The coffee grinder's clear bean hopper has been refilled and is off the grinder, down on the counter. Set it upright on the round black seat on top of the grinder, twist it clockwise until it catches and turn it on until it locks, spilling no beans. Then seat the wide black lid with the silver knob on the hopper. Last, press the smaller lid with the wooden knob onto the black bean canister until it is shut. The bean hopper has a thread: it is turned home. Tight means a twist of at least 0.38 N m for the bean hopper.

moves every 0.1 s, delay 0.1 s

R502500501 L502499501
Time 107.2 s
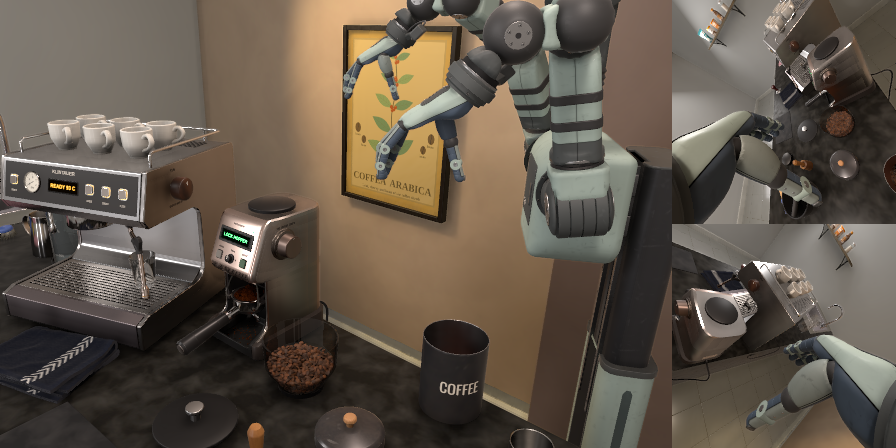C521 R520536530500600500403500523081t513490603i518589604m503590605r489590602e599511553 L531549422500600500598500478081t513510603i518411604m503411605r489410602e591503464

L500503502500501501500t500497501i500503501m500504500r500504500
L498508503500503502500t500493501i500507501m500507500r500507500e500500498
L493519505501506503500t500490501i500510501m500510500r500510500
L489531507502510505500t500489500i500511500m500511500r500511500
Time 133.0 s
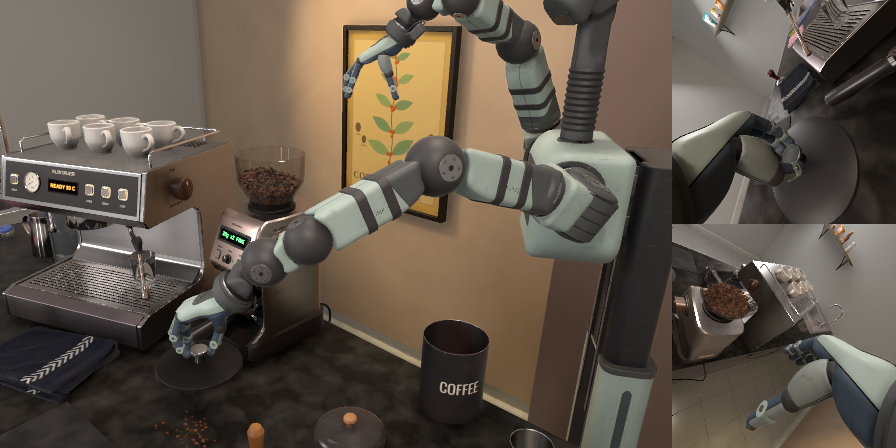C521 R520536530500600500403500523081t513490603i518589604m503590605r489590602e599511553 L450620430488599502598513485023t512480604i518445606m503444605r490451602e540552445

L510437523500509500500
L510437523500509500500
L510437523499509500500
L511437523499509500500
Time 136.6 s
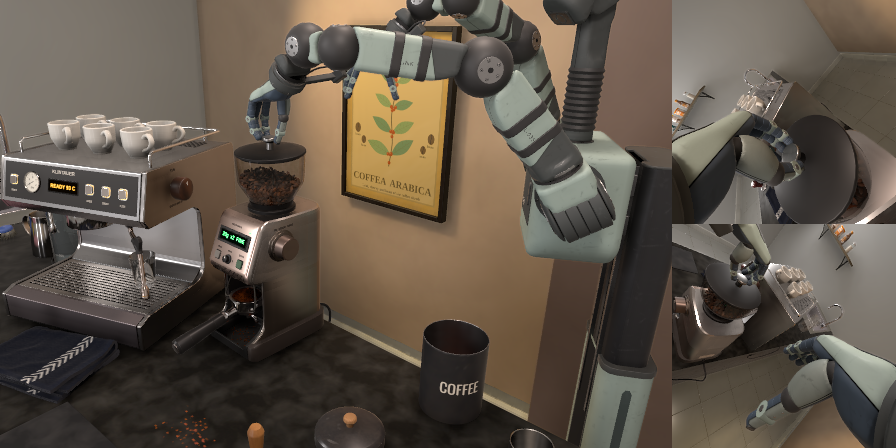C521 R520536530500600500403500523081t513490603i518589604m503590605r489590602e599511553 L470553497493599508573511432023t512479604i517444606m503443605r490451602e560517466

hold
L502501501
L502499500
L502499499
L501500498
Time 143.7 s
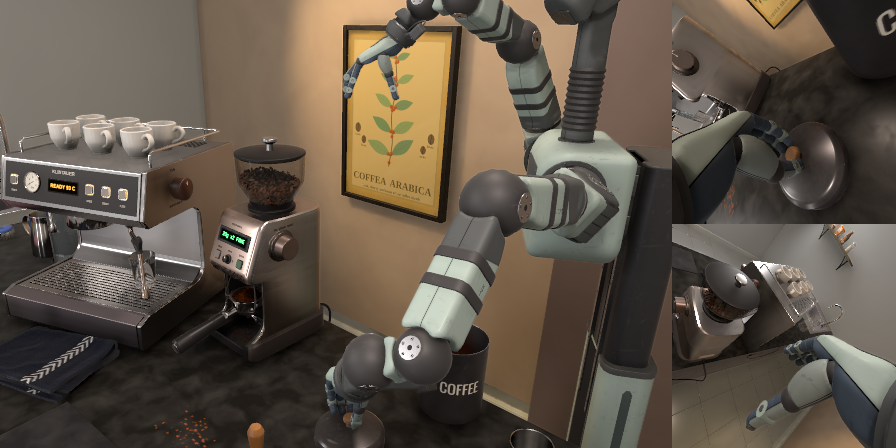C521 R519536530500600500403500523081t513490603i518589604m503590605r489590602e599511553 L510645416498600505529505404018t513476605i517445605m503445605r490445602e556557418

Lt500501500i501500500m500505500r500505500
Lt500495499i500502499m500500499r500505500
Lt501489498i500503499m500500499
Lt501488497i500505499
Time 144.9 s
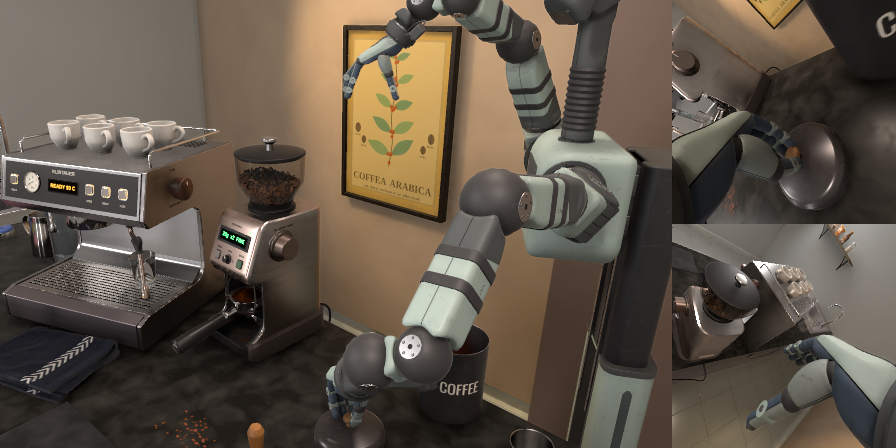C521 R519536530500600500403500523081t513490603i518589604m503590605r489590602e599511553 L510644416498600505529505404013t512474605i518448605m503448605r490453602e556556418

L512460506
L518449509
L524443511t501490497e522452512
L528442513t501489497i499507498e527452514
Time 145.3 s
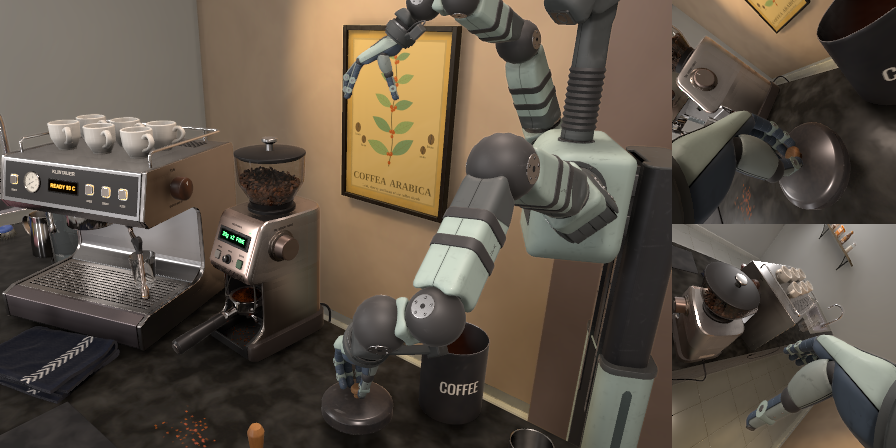C521 R519536530500600500403500523081t513490603i518589604m503590605r489590602e599511553 L514629418498600505529505405013t513474604i518448605m503448605r490453602e559543422

L532445514500501499500r500501500
L538454517m500504499
L545466521
L552484525
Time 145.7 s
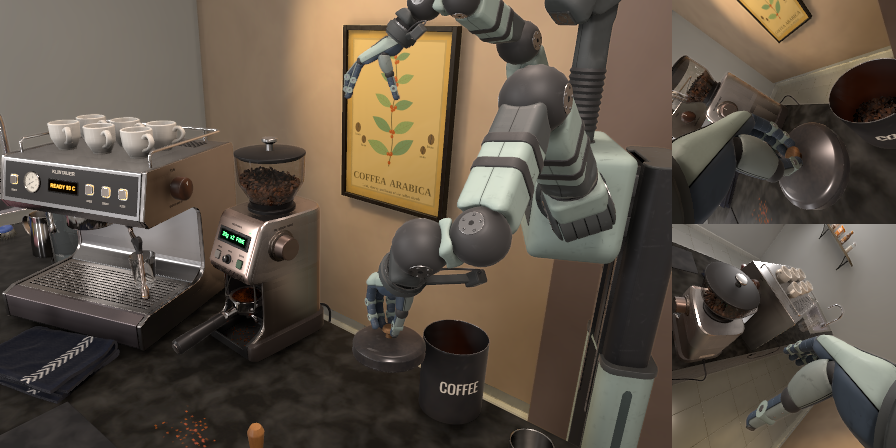C521 R520536530500600500403500523081t513490603i518589604m503590605r489590602e599511553 L526607424498600505529505404013t513473604i517448605m503448605r490453602e570523431

L555498527
L549508524
L539512519
L524513511
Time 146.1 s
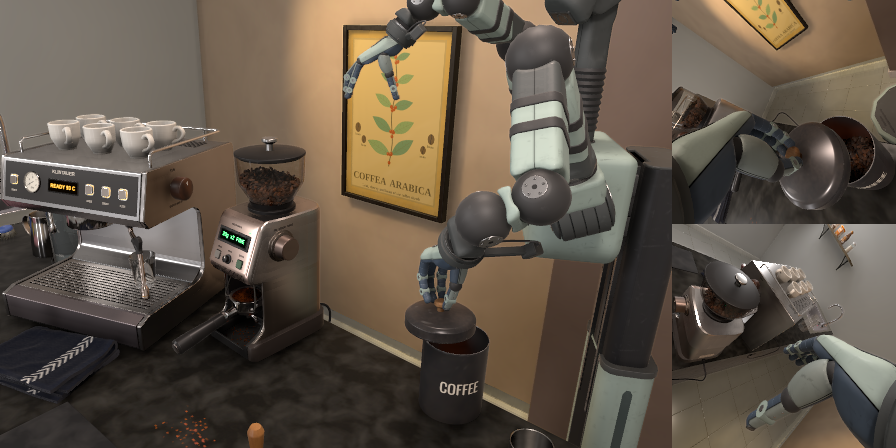C521 R520536530500600500403500523081t513490603i518589604m503590605r489590602e599511553 L547603435497600504529505405013t513473604i517448605m503448606r490454602e573513446

L512511505
L505506502
L503502501
hold
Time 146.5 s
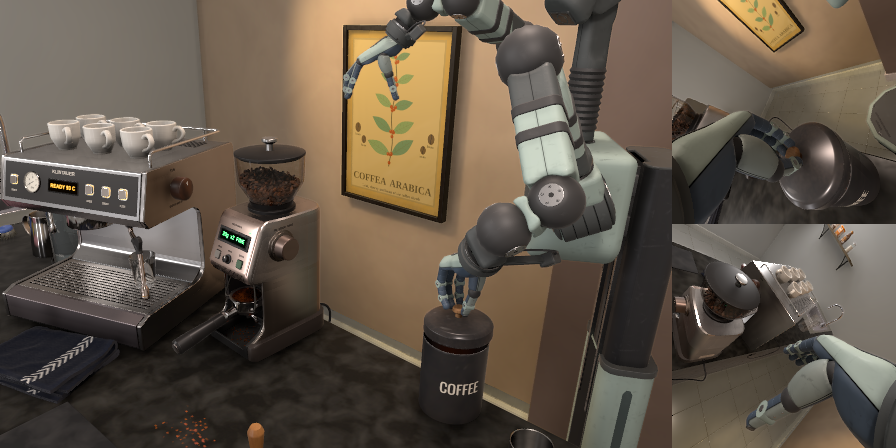C521 R519536530500600500403500523081t513490603i518589604m503590605r489590602e599511552 L553608438498600505529505404013t513473604i517448605m503448606r490454602e571513448

hold
L501503501501500501500
L500507500502500501500
L500510499502500501500
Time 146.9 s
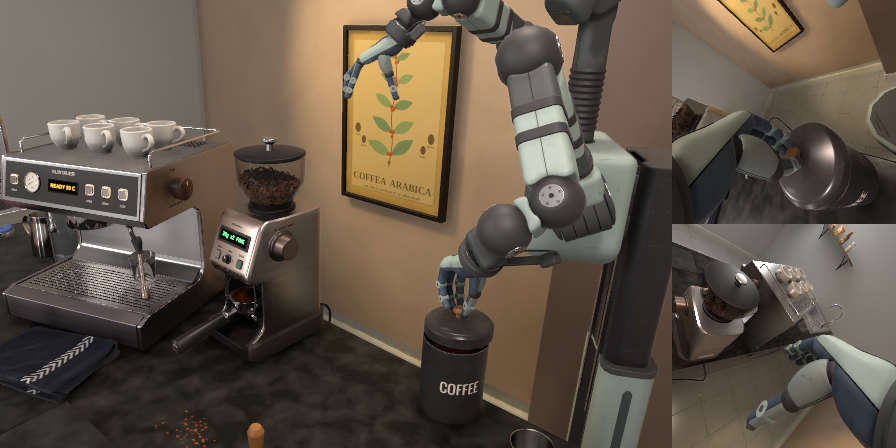C521 R520536530500600500403500523081t513490603i518589604m503590605r489590602e599511553 L553608438498600505529505404013t513473604i517448605m503448606r490454602e571514448

L501510499
L502510501
L502510502
L501509502
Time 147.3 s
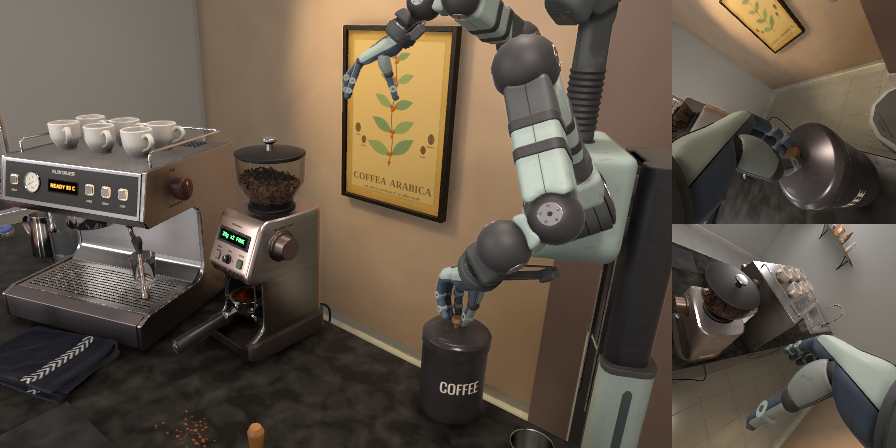C521 R519536530500600500403500523081t513490603i518589604m503590605r489590602e599511553 L553613437497600507529507405013t513473604i517448605m503448606r490454602e569516444

L501510501
L502512501
L501514500
L501514500
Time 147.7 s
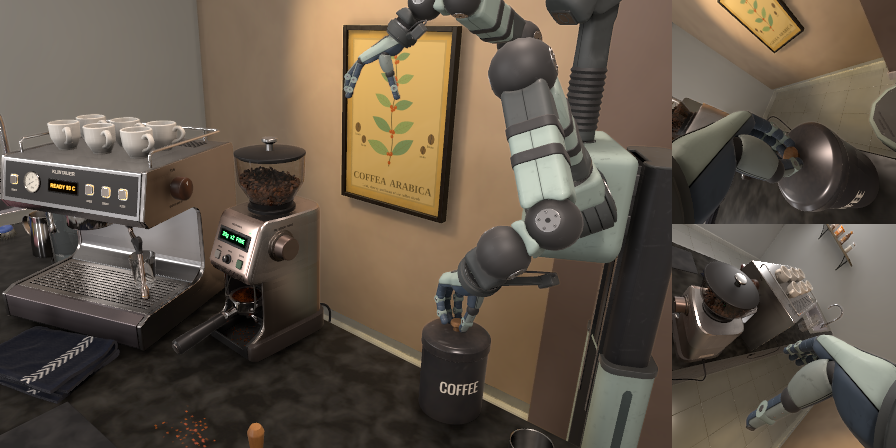C521 R520536531500600500403500523081t513490603i518589604m503590605r489590602e599511553 L553615438496600507529507404014t512475604i517449605m503448605r490454602e567518443

hold
hold
hold
L500505501t501492498i500505499m501503499
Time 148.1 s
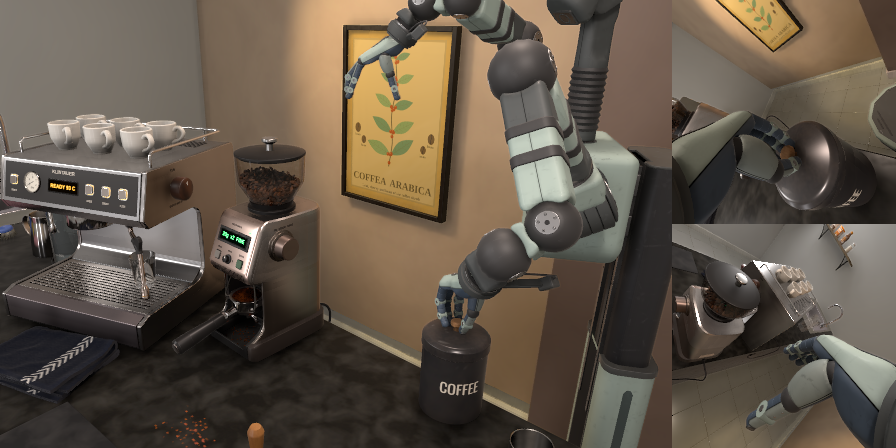C521 R520536530500600500403500523081t513490603i518589604m503590605r489590602e598511552 L553616438496600506529506404012t512473604i517448605m503447606r490454602e567518443

L500501501t500497500i500502500m500501500
L501500501t500501500i500499500m500499500
Lr500499500
Lt499501500m500499500r500498500
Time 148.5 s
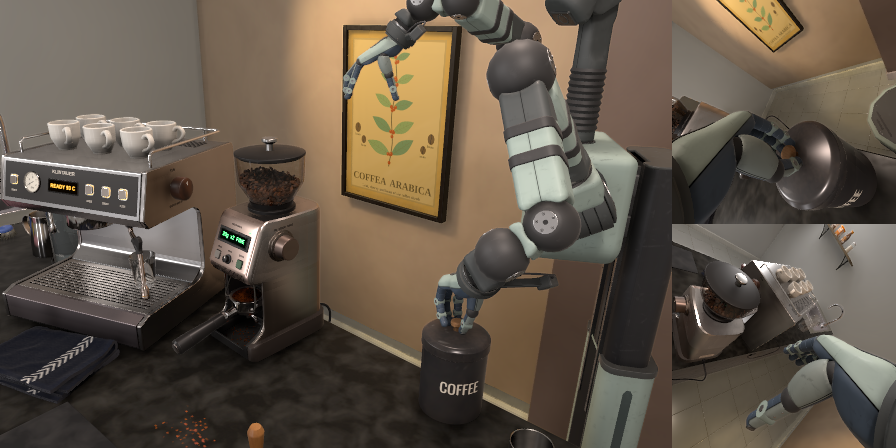C521 R519536530500600500403500523081t513490603i518589604m503590605r489590602e598512552 L553616438497600506529507404014t513474604i518447606m503447606r490454602e567518443

Li500499500m500499500
Lt500503500i500497500m500497500r500496500
Lt500508500i500492499m500493499r500491500
Lt500510501i500493500r500488500
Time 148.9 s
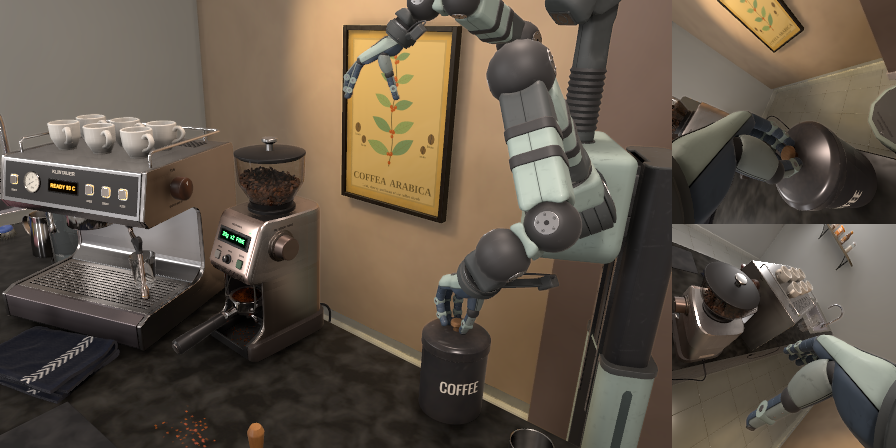C521 R520536530500600500403500523081t513490603i518589604m503590605r489590602e599511552 L553616438497600506529507405017t512474604i518446606m503445606r490452602e567518443

Lt500511501m501496500
Lt500511501i500499500r500494500
L502500499t501512501i500499500r500497500
L501495499t501515500i500496500m500496500r500495500
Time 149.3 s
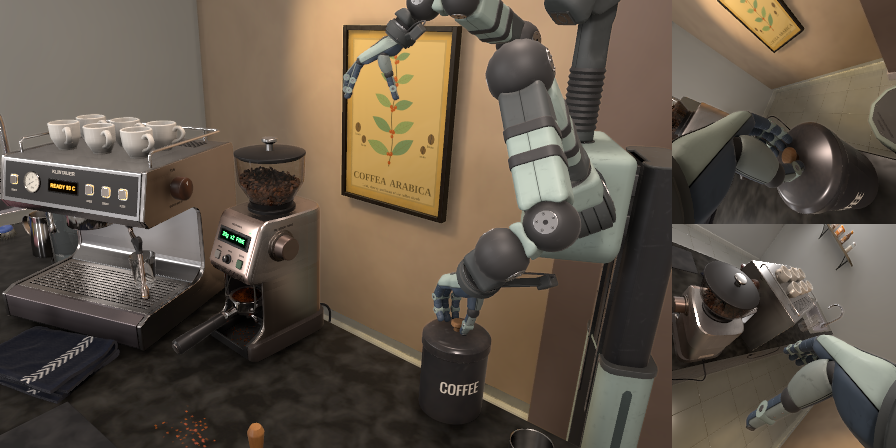C521 R520536531500600500403500523081t513490603i518589604m503590605r489590602e599511552 L553616438497600506529507404028t512480604i518439605m503439606r490440602e567518443

L502487500t501513500i500498500m500499499r500498500
L506472502t500506500i500496500m500496500r500496500
L511460506i500494500m500494500r500494500
L518456510t500503500i500491500m500490500r500490500
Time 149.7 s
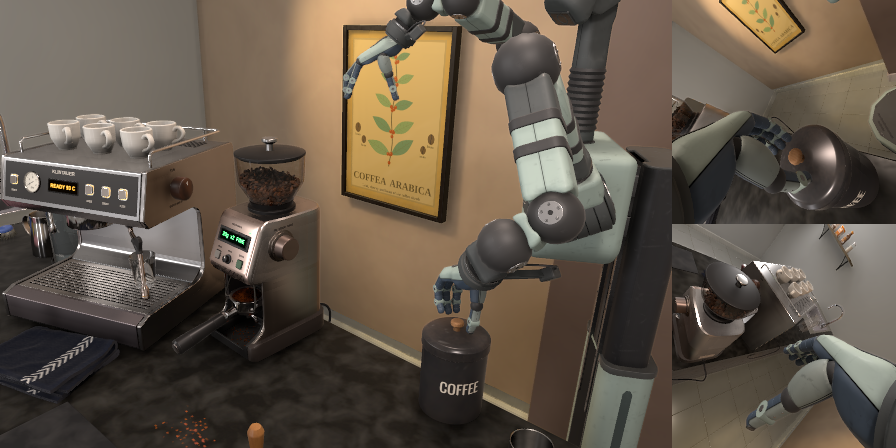C521 R519536530500600500403500523081t513490603i518589604m503590605r489590602e599511552 L553610438497600507529507405044t513493604i518437605m503437605r490436602e571514446

L523460512t500506500i500489500m500489500r500489500
L520471510t500509500i500488500m500488500r500488500
L513483506i500491500m500491500r500491500
L505493502
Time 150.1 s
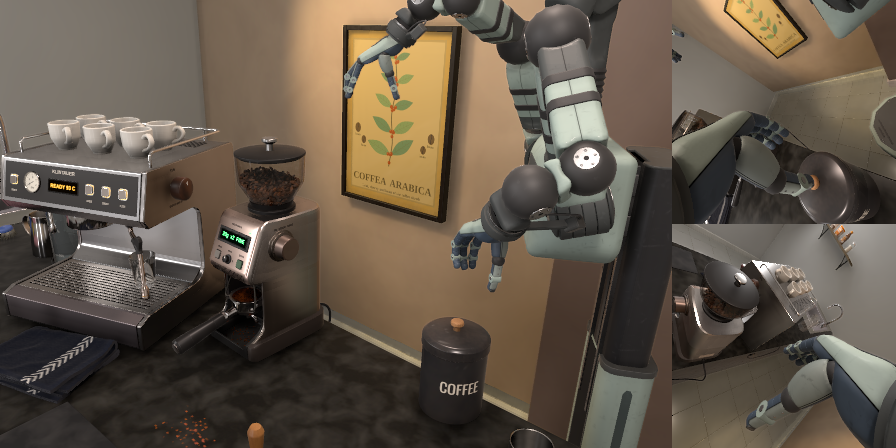C521 R520536531500600500403500523081t513490603i518589604m503590605r489590602e599511553 L561594442496600507529507405061t513498604i518425605m503425605r490424602e583506456

hold
L501499501
hold
hold
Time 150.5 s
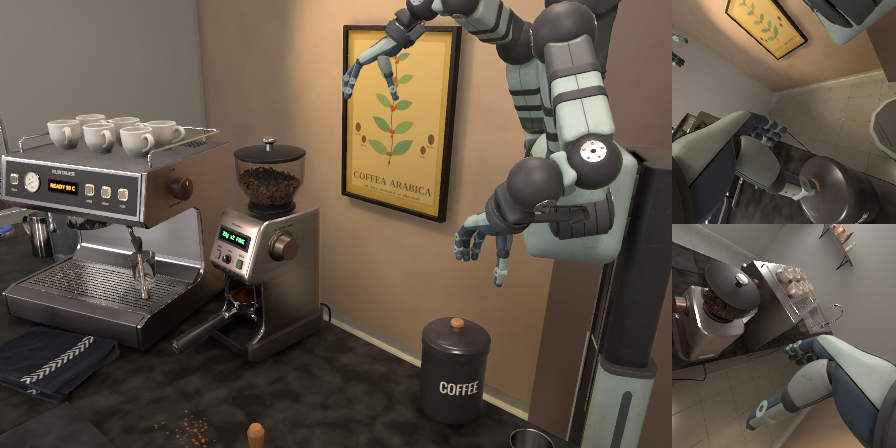C521 R519536530500600500403500523081t513490603i518589604m503590605r489590602e599511552 L561592442497600507529508405070t513502604i518420605m503420605r490419602e585505457

L502499501
hold
hold
hold
